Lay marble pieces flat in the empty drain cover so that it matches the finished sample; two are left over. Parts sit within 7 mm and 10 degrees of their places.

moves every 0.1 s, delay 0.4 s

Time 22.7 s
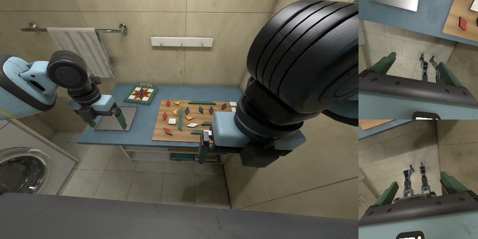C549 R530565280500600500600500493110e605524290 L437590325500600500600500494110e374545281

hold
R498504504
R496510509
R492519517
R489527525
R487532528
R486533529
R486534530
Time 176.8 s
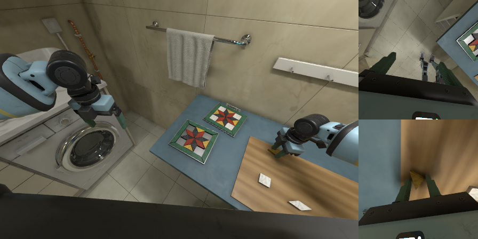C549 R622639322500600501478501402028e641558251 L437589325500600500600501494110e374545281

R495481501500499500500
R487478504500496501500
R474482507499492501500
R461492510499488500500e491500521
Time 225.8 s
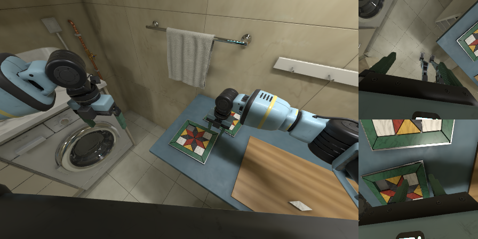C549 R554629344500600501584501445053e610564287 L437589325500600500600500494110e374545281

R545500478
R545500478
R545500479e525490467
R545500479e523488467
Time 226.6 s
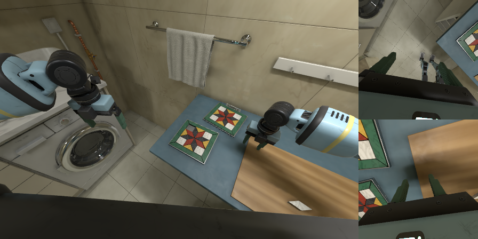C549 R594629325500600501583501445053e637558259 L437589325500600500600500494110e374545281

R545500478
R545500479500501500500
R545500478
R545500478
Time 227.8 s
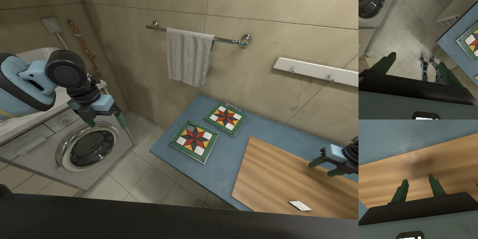C549 R655629295499600501582501443053e648547222 L437589325500600500600500494110e374545281

R545500478
R545499478
R545500478
R541502480
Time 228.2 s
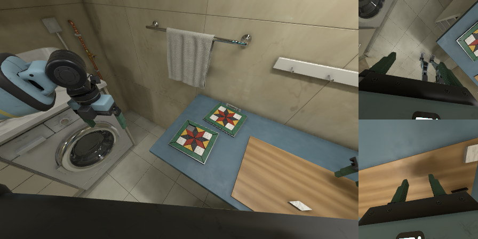C549 R677629284500600501581500442053e648545218 L437589325500600500600500494110e374545281

R536503483500501500500
R527505487
R517506492
R508504496500500499500
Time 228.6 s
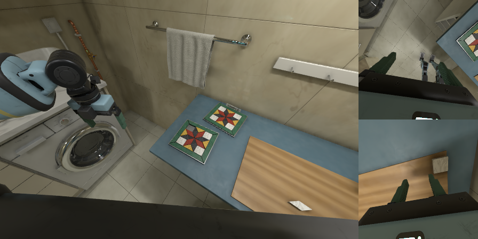C549 R695629276500600501581501442053e648547221 L437589325500600500600500494110e374545281

hold
R500500500
hold
hold
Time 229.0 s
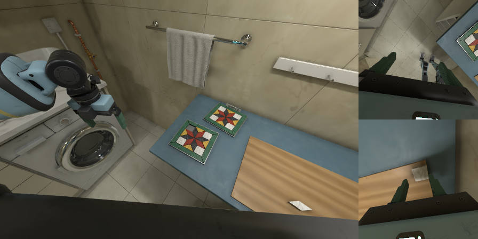C549 R705632271500600501581501441053e648551225 L437589325500600500600500494110e374545281

R501507500
R501513499
R501514499
R501511500
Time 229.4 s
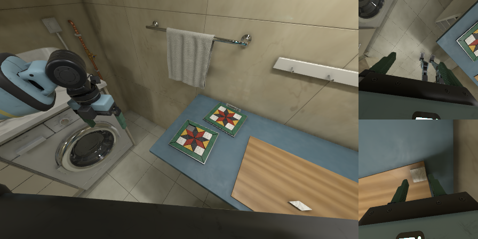C549 R705632271500600501581500441053e648550225 L437589325500600500600500494110e374545281

R500508500
R500504500
R500502500
hold
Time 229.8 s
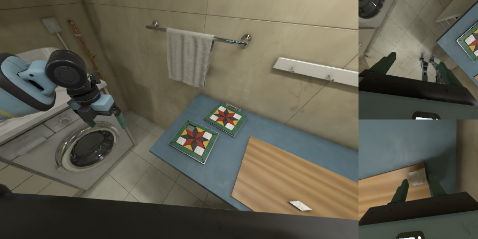C549 R705637270500600501581501441053e647553228 L437589325500600500600501494110e374545281

hold
hold
R500500500500500500485
hold
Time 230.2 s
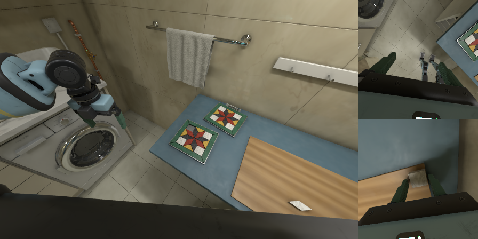C549 R705639270500600501581500441053e647554228 L437589325500600500600501494110e374545281

hold
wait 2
R500500500500500500494
hold
hold
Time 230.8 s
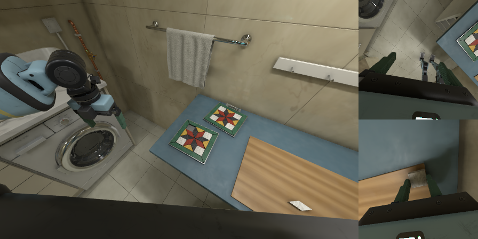C549 R705639270500600501581500441042e647554228 L437589325500600500600500494110e374545281

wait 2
R500496500
R500488500
R495483502
R492484504
hold
R498499501
hold
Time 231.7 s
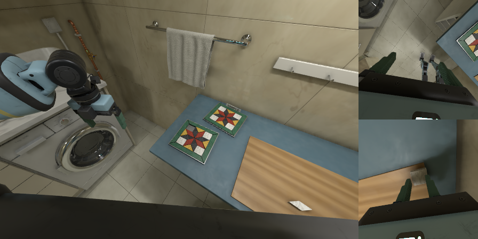C549 R704633271500600501581500441036e648551226 L437589325499600500600501494110e374545281

hold
R504500499500500500517
R507501498
R505501499
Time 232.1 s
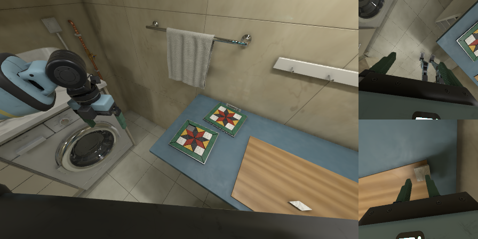C549 R703632271500600501581500441036e648550224 L437589325499600500600501494110e374545281

hold
hold
hold
hold
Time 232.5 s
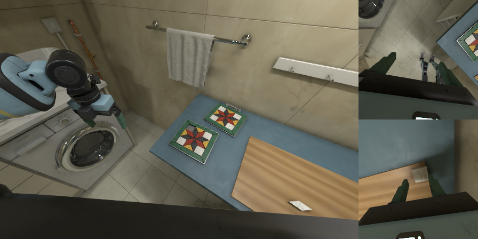C549 R705632271500600501581500441053e648551226 L437589325499600500600501494110e374545281

R503506498
R506513496500499500500
R504514497
R501511500
R500507500
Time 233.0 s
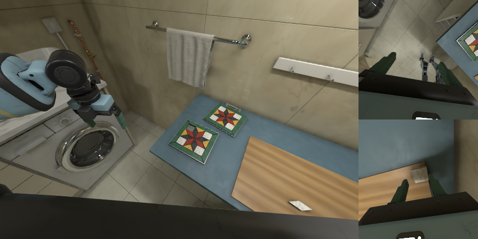C549 R706633271500600501581500441053e648552226 L437589325500600500600500494110e374545281

R500505500
hold
hold
R500500500
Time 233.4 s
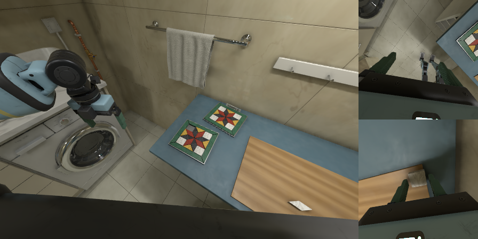C549 R707638270500600501581500442053e647555229 L437589325500600500600500494110e374545281

hold
R500500500500500500485
R500501500
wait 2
R500500500
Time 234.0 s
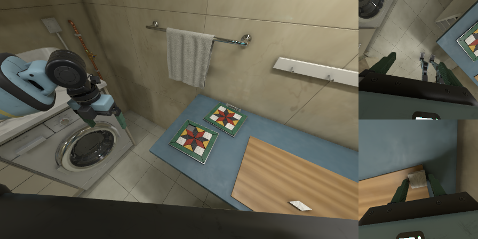C549 R707639270500600501581500442049e647555230 L437589325500600500600501494110e374545281

R500493500500500500494
R498485501
R491479504
R481478509
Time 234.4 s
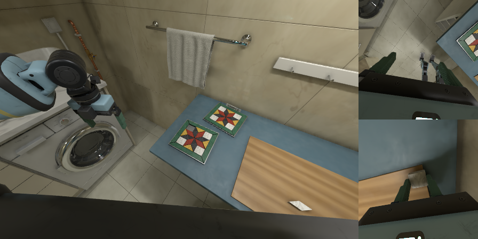C549 R707639270500600501581500442042e647555230 L437589325500600500600501494110e374545281

R469485515
R459494520
R455499523
R454500523500499501500
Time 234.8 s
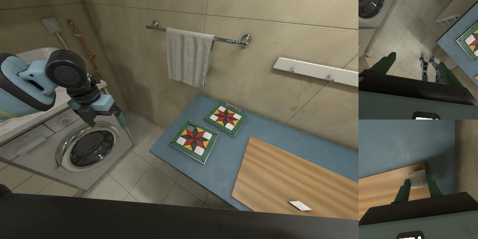C549 R701630273501600501581500442042e648549223 L437589325499600500600501494110e374545281

R454500522
R454500522
R454501523
R454501523
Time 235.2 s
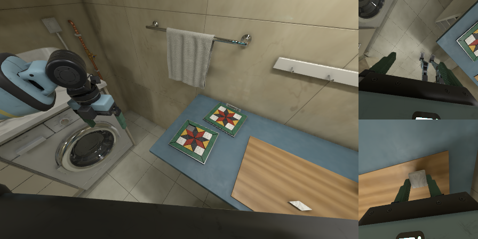C549 R681629283500600501582500443042e648545218 L437589325499600500600501494110e374545281

R454500522500499500500
R455500522
R455500523
R454500523
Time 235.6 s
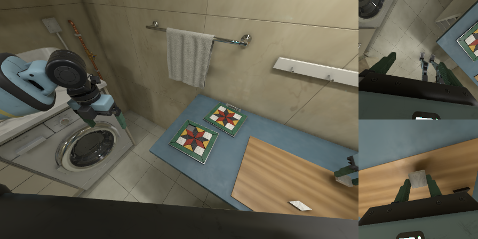C549 R661629292500600500582500443042e648546220 L437589325499600500600501494110e374545281

R454500523500499501500e497509522
R455500522
R455499523
R454501522
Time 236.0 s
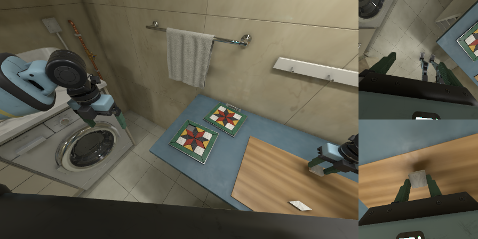C549 R640629302500600501582500443042e648551227 L437589325499600500600501494110e374545281

R454500522
R454500523500499500500
R454500523
R455500523e484510534
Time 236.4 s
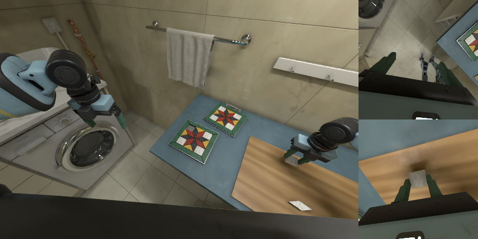C549 R620629312500600500583501444042e645556239 L437589325499600500600501494110e374545281

R455500523
R454500522
R454500522500499500500
R454500523
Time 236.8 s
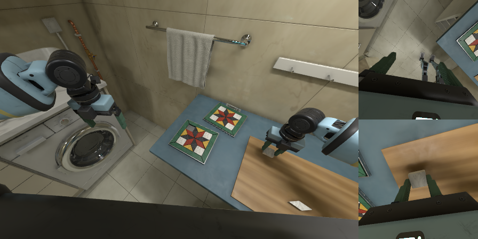C549 R600629322500600500583500445042e639561254 L437589324499600500600501494110e374545281

R454500523
R454499522e469504532
R454499522501499500500e467502531
R455500522e465503529
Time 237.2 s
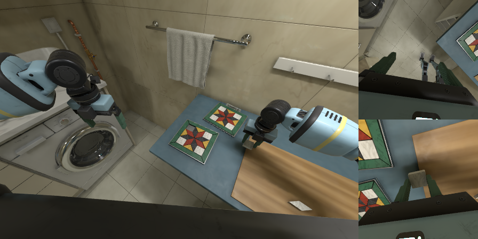C549 R582629331500600500584500445042e628566269 L437589324499600500600501494110e374545281

R455501522
R455500523
R454499522500499501500
R454499522
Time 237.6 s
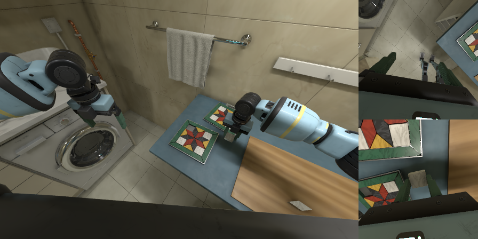C549 R562629341500600500584500446042e613568283 L437589324499600500600501494110e374545281

R454500522
R455500522
R458503521e448494513
R463507519501499500500e449494509
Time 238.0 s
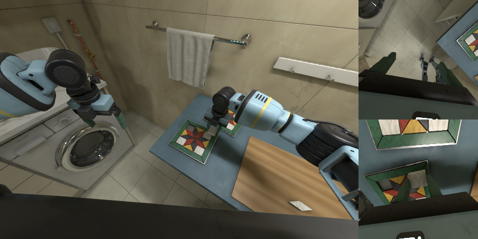C549 R539629352499600499585501447042e594569293 L437589324499600500600501494110e374545281

R473508513
R483507508
R493504505
hold
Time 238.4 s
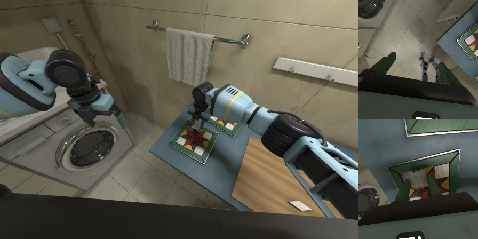C549 R522632361499600499585500447042e571568299 L437589325499600500600501494110e374545281

hold
hold
hold
R501505498
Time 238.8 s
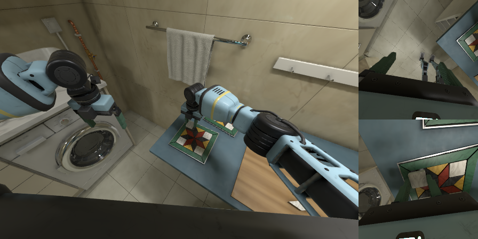C549 R519633362499600500585501447042e564568300 L437589325499600500600501494110e374545281

R502510497
R501510498
R500507499500501500500
R500505500
R500504500
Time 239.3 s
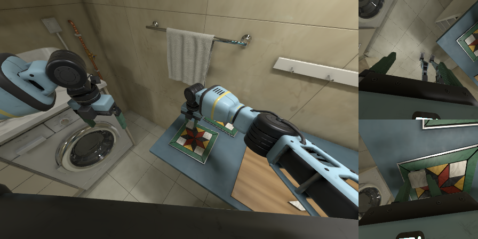C549 R519635362499600500585501447042e564569299 L437589325500600500600500494110e374545281

R500504500
R500503500
hold
hold
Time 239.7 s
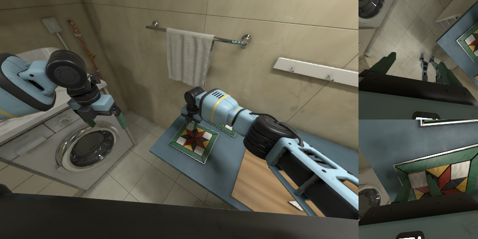C549 R519638361499600500584501446042e564570299 L437589325500600500600501494110e374545281

R500501500500500500510
R500501500500500500503
R499499500
R500493500
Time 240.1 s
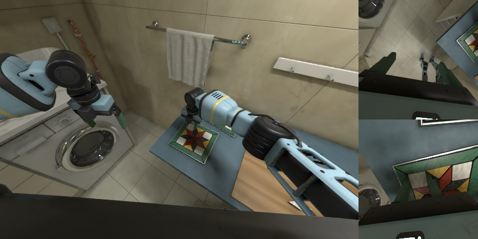C549 R520639362499600500584501446042e563571299 L437589325500600500600501494110e374545281

R500488500
R500491500
R500497500
hold
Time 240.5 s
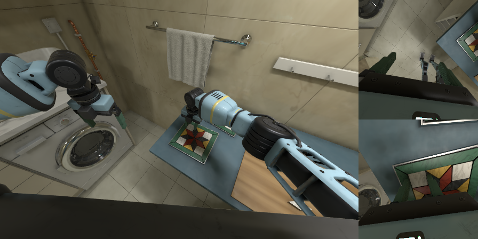C549 R519638361499600500584501447045e564570299 L437589325500600500600500494110e374545281

hold
R496489494500502500540
R491479488500504500540
R485478480500507499540
R480481473500510499540e510496501
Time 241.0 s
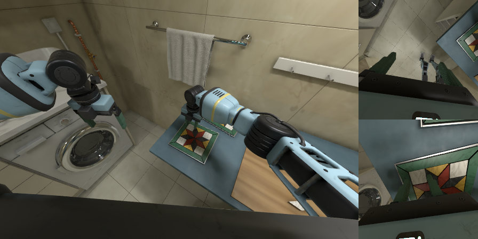C549 R519635361499600500584501446045e564569299 L437589325500600500600500494110e374545281

R478478471500511500531e508494502
R478473471500511500500
R478470471500511500500
R478471471500511500500
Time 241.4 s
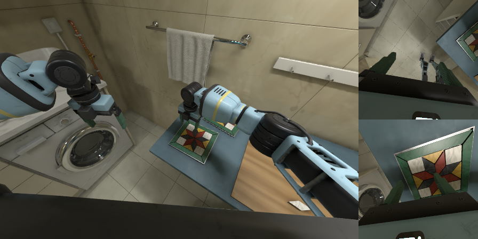C549 R512625351500600500577501436100e569568299 L437589324500600500600500494110e374545281

R479473473500510500500
R482476477500508500500
R487483483500506500500
R492490489499504500500
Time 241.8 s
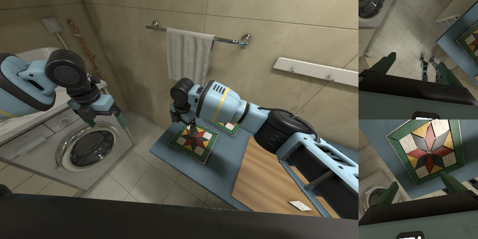C549 R504614340500600501567501426110e570565300 L437589325500600500600500494110e374545281

R496495494499502500500
hold
hold
hold
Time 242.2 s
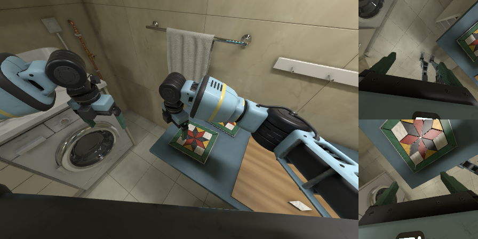C549 R497606332500600501559500419110e567563301 L437589324500600500600500494110e374545281

hold
hold
hold
hold
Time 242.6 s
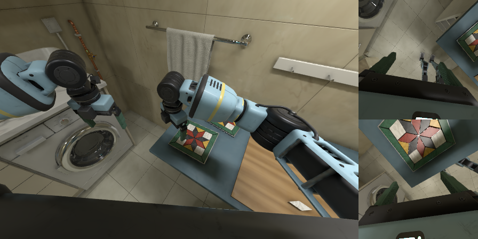C549 R497605332500600501559500419110e567563301 L437589324500600500600501494110e374545281

hold
hold
hold
hold
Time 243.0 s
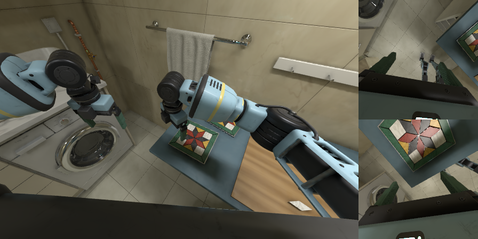C549 R497605332500600501559500419110e567563301 L437589324500600500600500494110e374545281

hold
hold
hold
hold
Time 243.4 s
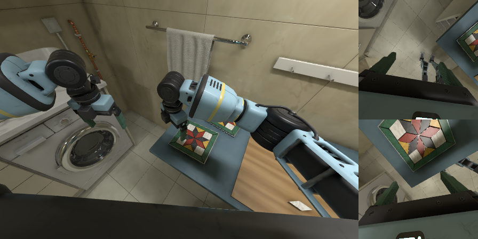C549 R497605332500600501559500419110e567563301 L437589324500600500600500494110e374545281

done
